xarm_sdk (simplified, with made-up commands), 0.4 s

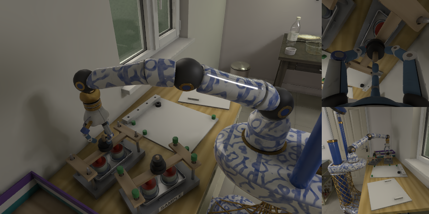R 613 283 182, -1 -1 -100, 98 -18 -1, 50, tips 0 -33 146, 28 17 146, -30 17 146. Base. Camera 102 694 744, 41 -71 -58, -88 -47 -5
arm.set_servo_cartesian([613.0, 283.3, 182.1, -179.4, 0.8, 79.6])
arm.set_gripper_position(302)
arm.move_thumb(0.0, -32.8, 146.2)
arm.move_index(28.0, 16.8, 146.2)
arm.move_middle(-29.5, 17.2, 146.4)
base.move(0.0, 0.0, 0.0)

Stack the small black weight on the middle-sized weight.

arm.set_servo_cartesian([613.2, 281.0, 186.3, -179.4, 0.8, 79.6])
arm.set_gripper_position(287)
arm.move_thumb(0.0, -32.1, 146.2)
arm.move_index(27.2, 15.9, 146.3)
arm.move_middle(-27.5, 16.2, 146.4)
base.move(0.0, 0.2, 0.0)
